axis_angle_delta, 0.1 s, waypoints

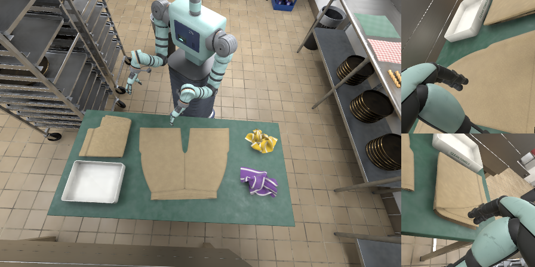R 451 -139 196, -1 1 -100, 100 0 -1, 81, tips 13 -10 103, 18 89 104, 3 90 105. L 444 206 175, -1 1 -100, -100 0 1, 81, tips 13 10 103, 18 -89 104, 3 -90 105. Base. Camera 838 614 1147, -38 -21 -90, -61 79 7

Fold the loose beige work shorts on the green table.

right position: -0.2 0.3 0.1; rotation: -0.79 -0.62 0.03 0.4
left position: -0.2 0.3 0.0; rotation: -0.82 -0.57 0.01 0.4
base: -0.6 1.2 -0.5
